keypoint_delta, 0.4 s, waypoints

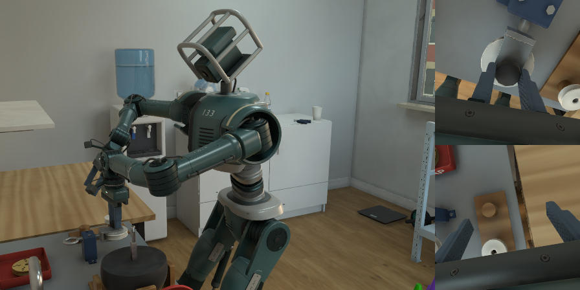R -453 517 1528, -48 84 -24, -45 0 89, 104. L -328 575 1350, -1 100 -1, -58 0 82, 32. Base. Camera 679, 0 23 97, 100 -1 0

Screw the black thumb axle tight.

R501499501 L499500502542501493460499502 B501500500
